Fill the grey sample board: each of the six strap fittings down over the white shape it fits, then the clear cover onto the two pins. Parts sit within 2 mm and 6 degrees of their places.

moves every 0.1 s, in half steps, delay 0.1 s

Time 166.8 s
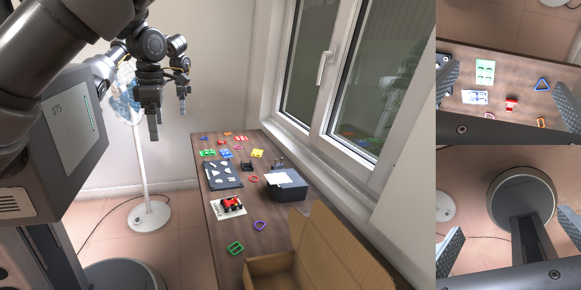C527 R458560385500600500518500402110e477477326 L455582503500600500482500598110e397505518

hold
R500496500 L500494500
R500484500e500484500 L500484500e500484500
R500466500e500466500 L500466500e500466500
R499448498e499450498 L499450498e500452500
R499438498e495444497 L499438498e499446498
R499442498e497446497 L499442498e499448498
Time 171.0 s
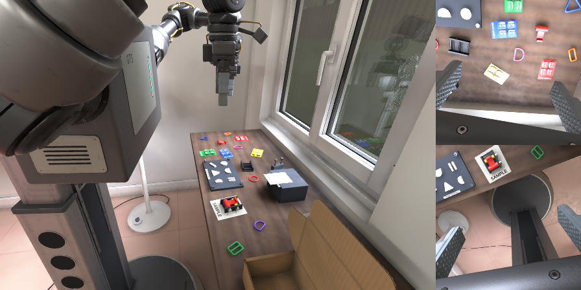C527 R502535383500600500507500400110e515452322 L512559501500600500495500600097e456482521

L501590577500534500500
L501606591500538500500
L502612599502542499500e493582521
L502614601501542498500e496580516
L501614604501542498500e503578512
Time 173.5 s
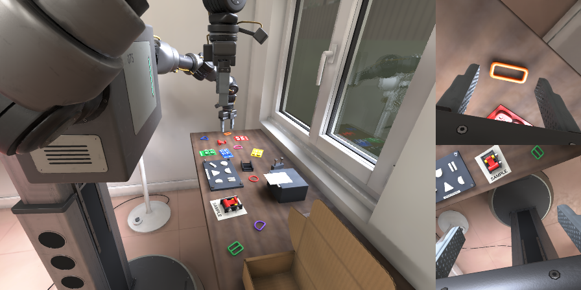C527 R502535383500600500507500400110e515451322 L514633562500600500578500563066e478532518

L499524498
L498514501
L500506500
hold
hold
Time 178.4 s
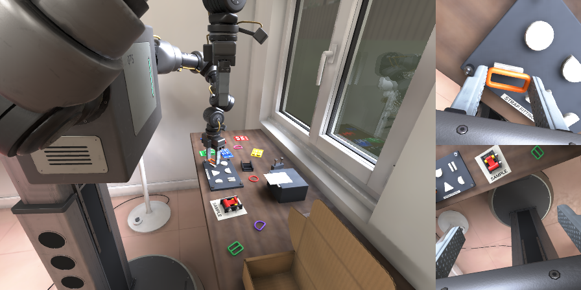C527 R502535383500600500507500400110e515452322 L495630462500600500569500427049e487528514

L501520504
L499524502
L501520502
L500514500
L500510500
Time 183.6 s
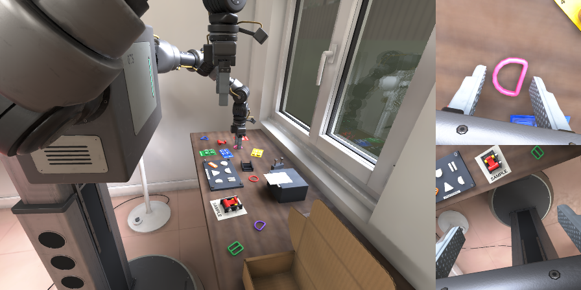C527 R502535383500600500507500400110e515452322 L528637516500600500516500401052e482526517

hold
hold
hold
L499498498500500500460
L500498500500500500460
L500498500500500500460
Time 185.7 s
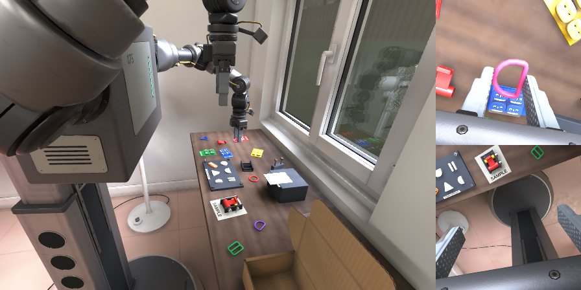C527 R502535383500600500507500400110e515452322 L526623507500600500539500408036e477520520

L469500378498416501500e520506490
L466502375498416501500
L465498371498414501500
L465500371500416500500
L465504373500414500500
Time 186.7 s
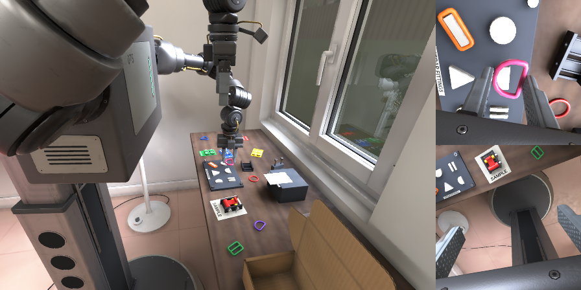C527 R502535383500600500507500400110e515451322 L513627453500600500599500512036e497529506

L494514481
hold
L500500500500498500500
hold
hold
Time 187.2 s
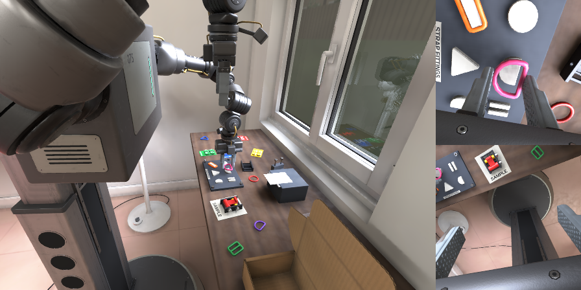C527 R502535383500600500507500400110e515451322 L512629450500600500597500524036e500532503

hold
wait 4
L500510500
L500520500500502500500
L500526500
L502520499
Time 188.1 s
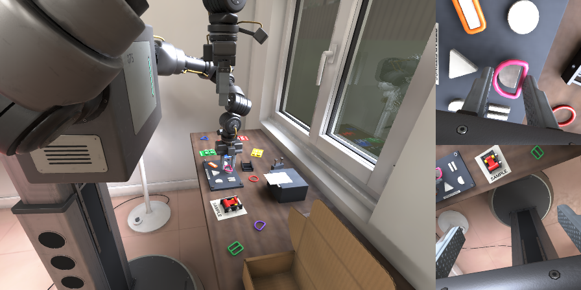C527 R502535383500600500507500400110e515451322 L512632450500600500597500523036e500533502

L500514500
L500510500
L500506500
L500502500500500500510
L500500500500500500507
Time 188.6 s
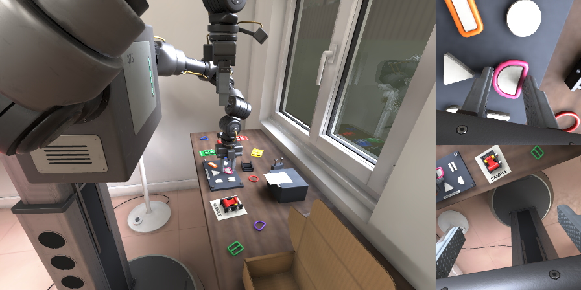C527 R502535383500600500507500400110e515451322 L512635450500600500597500523036e500536502

hold
hold
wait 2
L500484500
L501468498
L505446488500504500500
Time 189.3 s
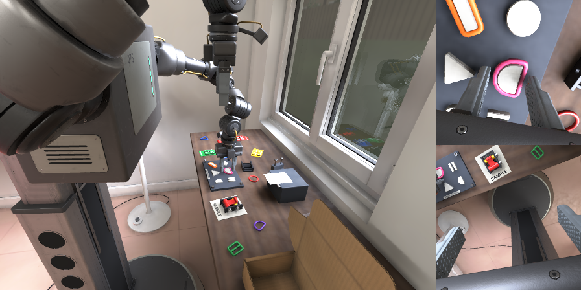C527 R502535383500600500507500400110e515451322 L512633450500600500597500523043e500536502

L507440475500510500505
L517452449500522500500
L526474424500530500500
L535492398500538500500e578496403
L542498380500542500500e586490379
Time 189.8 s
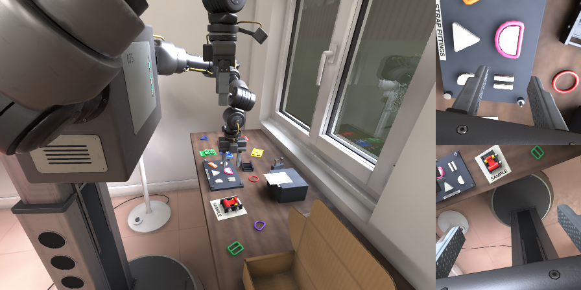C527 R502535383500600500507500400110e515451322 L516623440500600500600500508048e507530497

L545500368500546500500e585480363
L546498364500546500500e572484361
L548498363500546500500e558492361
L547500366500544500500e544498363
L547500366500544500500
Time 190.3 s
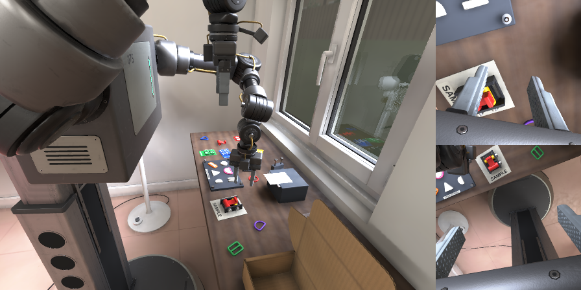C527 R502534383500600500507500400110e515451322 L527623409500600500596500472048e525527466

L545500368500544500500
L541502382500544500500
L534506401499540498500
L524514433498528499500
L515516458498518499500
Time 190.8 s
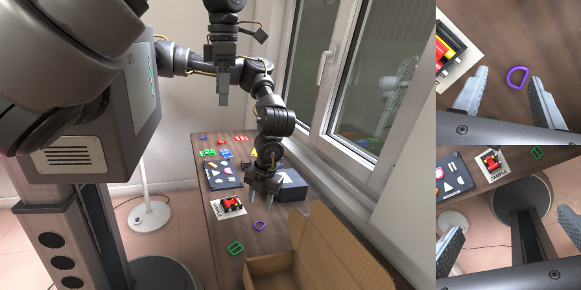C527 R502535382500600500507500400110e515452322 L537624382500600501581501441048e531527437

L507514481
hold
L499502498500500500500
L500500500
hold
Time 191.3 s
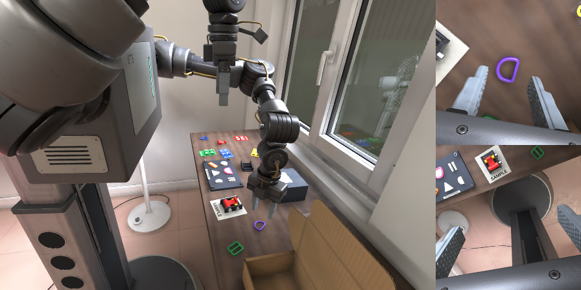C527 R502535383500600500507500400110e515452322 L538626378500600500577500437048e530529431

hold
L494514495
L491530490
L488542489
L493542492
L496538495
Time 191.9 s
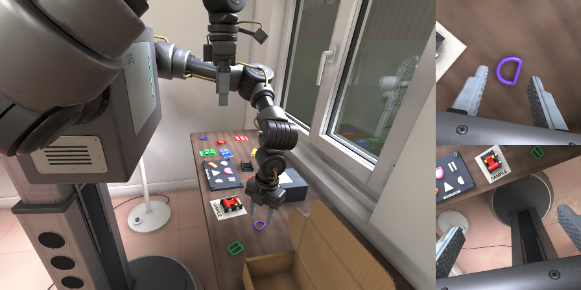C527 R502535383500600500507500400110e515452322 L537632376500600500578500437048e530532429

L498532499
L500524500
L500516500
hold
hold
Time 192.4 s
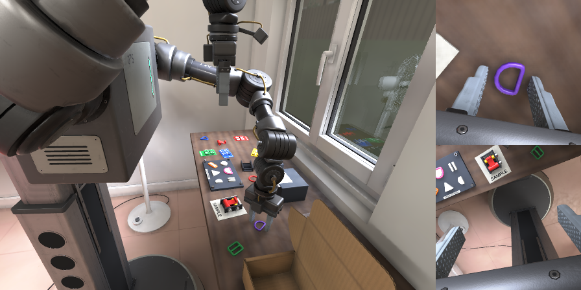C527 R502535383500600500507500400110e515452322 L537638376500600500578500437048e529537428

hold
L500500500500502500460
L500500500500502500460
L500500500500500500460
L500500500500500500462
Le501492498
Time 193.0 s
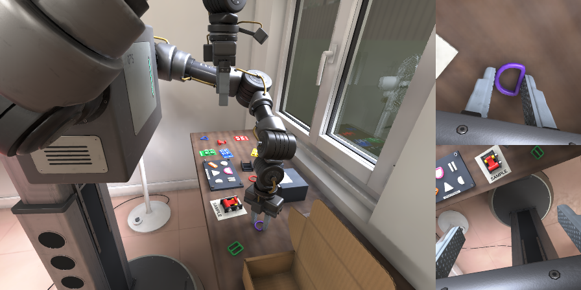C527 R502535383500600500507500400110e515452322 L537638376500600500577500436031e528538428

hold
hold
hold
L500484500
L499464502
L495438510500504500500
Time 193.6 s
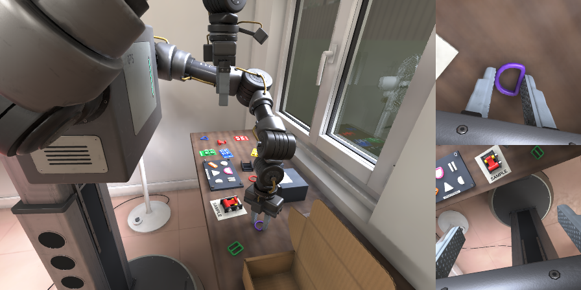C527 R502535383500600500507500400110e515452322 L536637376500600500577500436031e529536427

L484424523500508500500
L472434546500518500500
L458458570500526500500
L442482596501532502500
L433494613501536502500e493482600
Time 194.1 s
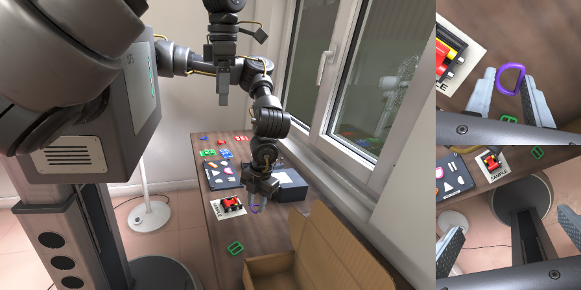C527 R502535383500600500507500400110e515452322 L532624383500600500570499429031e531526437

L425500622501538502500e486488604
L423500624500538500500
L425502622500536500500
L426506619502536499500
L434518609502536501500
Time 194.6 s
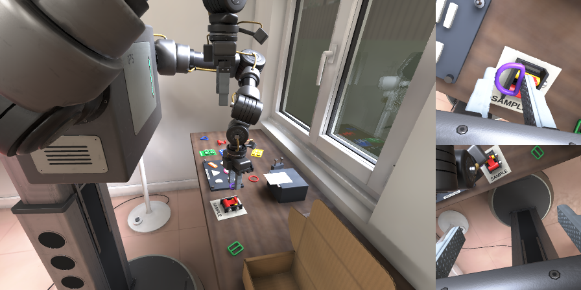C527 R502535383500600500507500400110e515452322 L515623411501600499546499411031e527524463

L445528591501532502500
L461532565501524502500
L474528541500516500500
L489516518
L495508506
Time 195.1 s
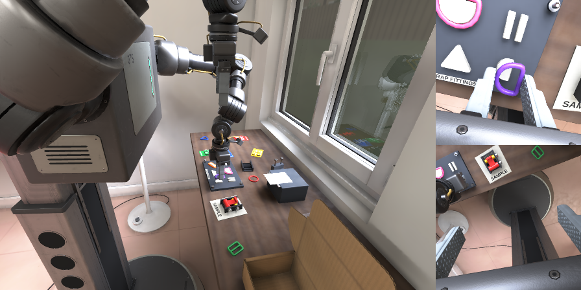C527 R502535383500600500507500400110e515452322 L503628430500600500525500403031e518530482

hold
L500500500500500500500
hold
hold
L500510500
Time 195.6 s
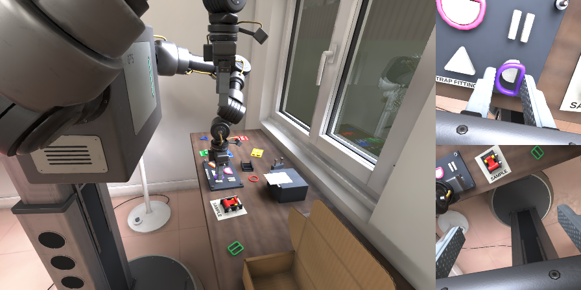C527 R502535383500600500507500400110e515452322 L502629431500600500524500403031e517531483

L499520498
L499524498
L499520498e501510496
L500514500
L500510500
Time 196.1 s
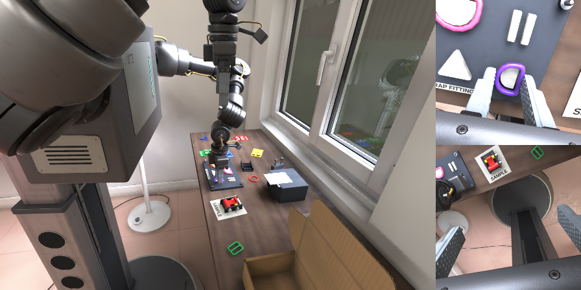C527 R502535383500600500507500400110e515452322 L502633431500600500524500403031e516533482

L500506500
L500504500500500500510
L500500500500500500507
hold
hold
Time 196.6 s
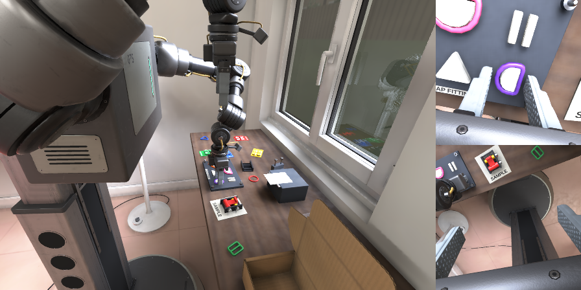C527 R502535383500600500507500400110e515452322 L502635431500600500524500403038e516534482

hold
L500500500
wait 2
L500488500
L500472500
L508452500500504500500
L518440503500512500522
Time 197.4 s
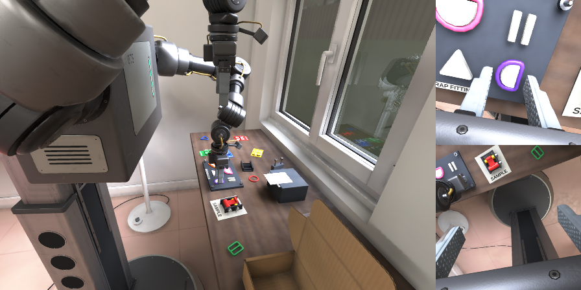C527 R502535383500600500507500400110e515452322 L502631431500600500523500403038e517532482

L538450508500526500500
L557470511500538500500
L585488515500552500500
L606496520500560500500e498470507
L619500522500564500500
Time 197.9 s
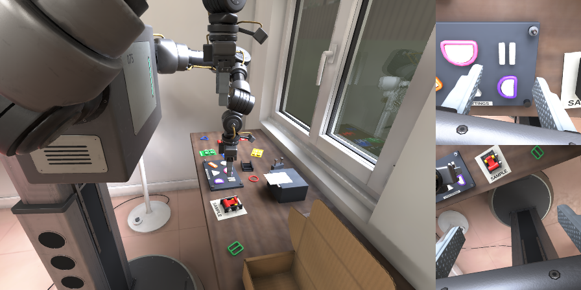C527 R502535383500600500507500400110e515452322 L515623433500600500496500400060e517523485

L621500521500566500500
L606504520500562500500
L585508515499554498500
L560514512499540498500
L540516507499528498500
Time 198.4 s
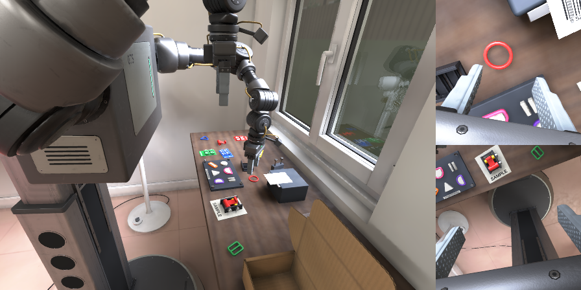C527 R502535383500600500507500400110e515452322 L539624438500600500450499413060e518519483

L518512505
hold
hold
L499498498502500499500
hold
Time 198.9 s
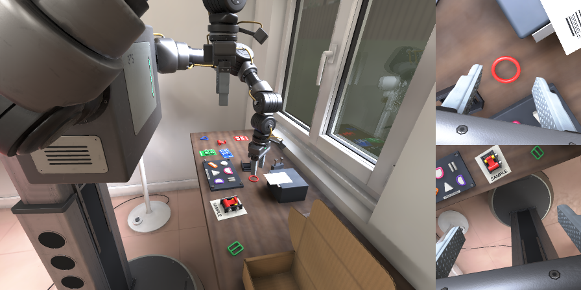C527 R502535383500600500507500400110e515452322 L543626439500600500443500418060e519519482

hold
L500500500
L495508504
L488524510
L485538513
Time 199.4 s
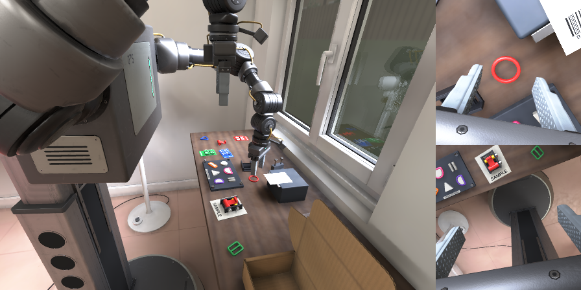C527 R502535383500600500507500400110e515452322 L542627439500600500443500418060e519520481

L489542512
L493540506
L499536502
L498528501
L500518500e495522504
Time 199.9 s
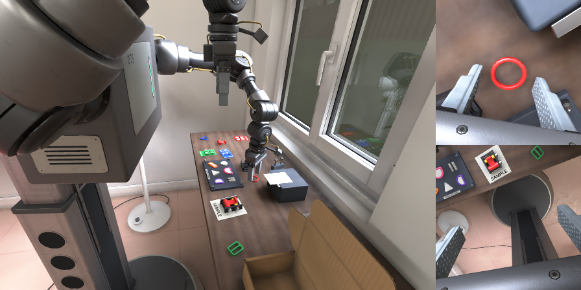C527 R502535383500600500507500400110e515452322 L541636441500600500443500418060e518526482

L500510500e493520506
L500504500
hold
hold
hold
L500500500500500500460
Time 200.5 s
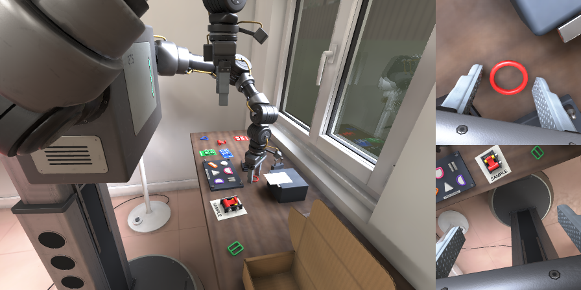C527 R502535383500600500507500400110e515452322 L540638441500600500443500418060e517530482

L500500500500500500460
L500500500500500500460
L500500500500500500460
L500500500500500500490
L500500500500500500490
L500500500500500500490
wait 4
L499486498
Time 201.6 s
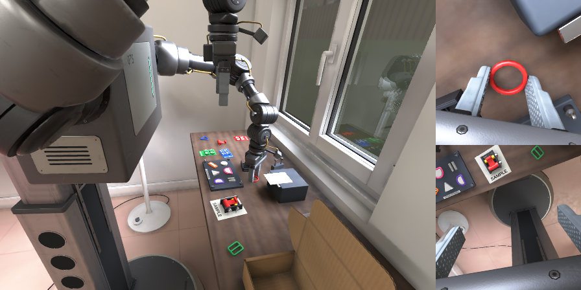C527 R502535383500600500507500400110e515452322 L541638441500600500443500418043e517530482

L498470501
L495446504500496500500
L486430510500492500500
L469432523500484500500
L453450539501474502500
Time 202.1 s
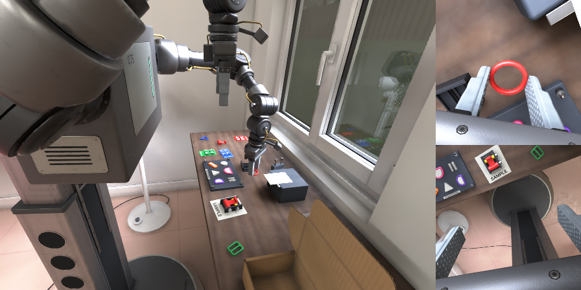C527 R502535383500600500507500400110e515452322 L539628442501600500445501416043e516524485

L431474555499464502500
L417490566498458501500
L407502575500456500500
L405508575500454500500e422502577
L417520566501458502500e429510564
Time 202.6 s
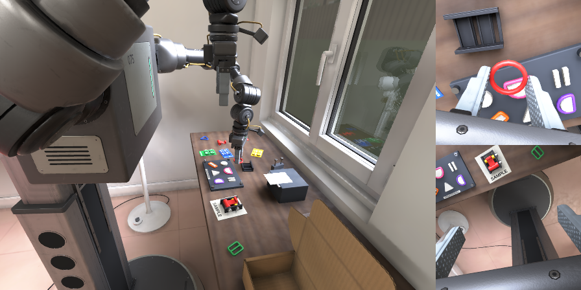C527 R502535383500600500507500400110e515452322 L521623456500600500473500404043e504521502

L432530553501464502500e438518551
L452532537501474502500e457522531
L469524523500482500500
L485514513
hold
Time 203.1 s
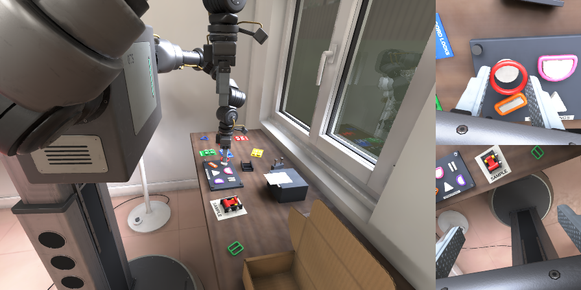C527 R502535383500600500507500400110e515452322 L508629466500600500497500400043e490524512

hold
hold
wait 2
L499510498
L499520498
L498526499
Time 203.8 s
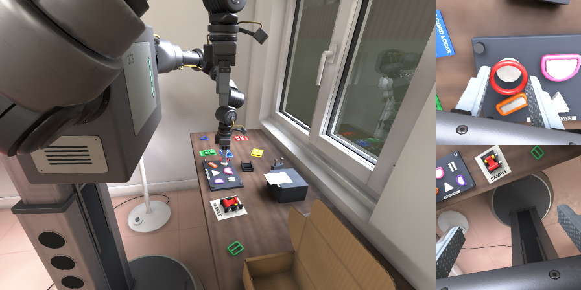C527 R502535383500600500507500400110e515452322 L508630466500600500497500400043e490525513

L500520500
L500514500
L500510500
hold
L499502498500500500510
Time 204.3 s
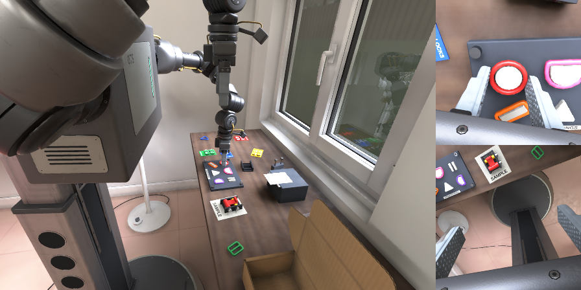C527 R502535383500600500507500400110e515452322 L508634466500600500497500400043e490528512

L500500500500500500506
hold
L500500500
hold
hold
L500486500
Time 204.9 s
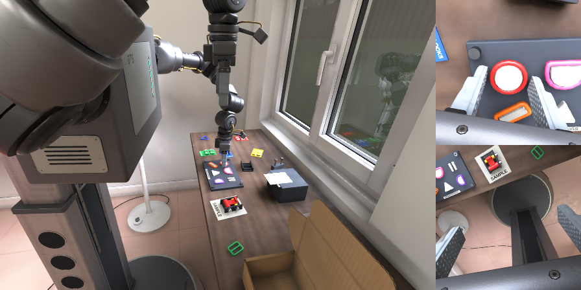C527 R502535383500600500507500400110e515452322 L508635466500600500497500400049e490528512

L498472501
L498450507
L493440519500500500512
L487450541
L478472562
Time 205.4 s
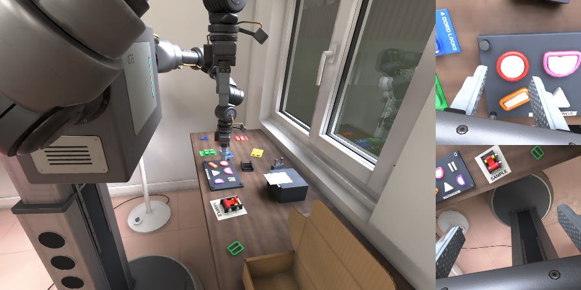C527 R502535383500600500507500400110e515452322 L507625468500600500497500400057e487523514

L470490590
L465496608
L460500622
L459500626502498499500
L458500629
